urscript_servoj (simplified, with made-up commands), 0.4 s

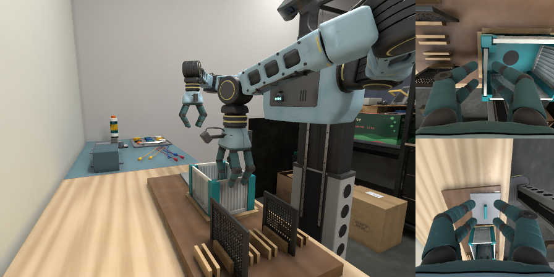R joints 100 83 -91 132 -83 96 59, 352 -297 1086, 0 1 -100, -98 18 1, 30, tips 19 -23 131, 19 23 131, -19 23 131, -19 -23 131. L joints 101 31 -113 108 -86 71 -21, 424 84 982, 0 0 -100, -10 -99 0, 22, tips 19 19 131, 19 -19 131, -19 -19 131, -19 19 131. Torso joints 774. Base. Camera 743 501 1174, -49 -85 -17, -87 50 0
right: servoj([1.7441, 1.4541, -1.5859, 2.2971, -1.4464, 1.6723, 1.0279])
right: rq_move(187)
right: set_thumb([0.019, -0.023, 0.131])
right: set_index([0.019, 0.023, 0.131])
right: set_middle([-0.019, 0.023, 0.131])
right: set_ring([-0.019, -0.023, 0.131])
left: servoj([1.7689, 0.5414, -1.9720, 1.8860, -1.5015, 1.2323, -0.3733])
left: rq_move(205)
left: set_thumb([0.019, 0.019, 0.131])
left: set_index([0.019, -0.019, 0.131])
left: set_middle([-0.019, -0.019, 0.131])
left: set_ring([-0.019, 0.019, 0.131])
set_torso([0.774])
set_base([0.000, 0.000, 0.0000])

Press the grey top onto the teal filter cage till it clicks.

right: servoj([1.6895, 1.2378, -1.6761, 2.3045, -1.5336, 1.5469, 1.2427])
right: rq_move(185)
left: servoj([1.9172, 0.7022, -1.8962, 1.9761, -1.3677, 1.3768, -0.4609])
left: set_middle([-0.019, -0.020, 0.131])
left: set_ring([-0.019, 0.020, 0.131])
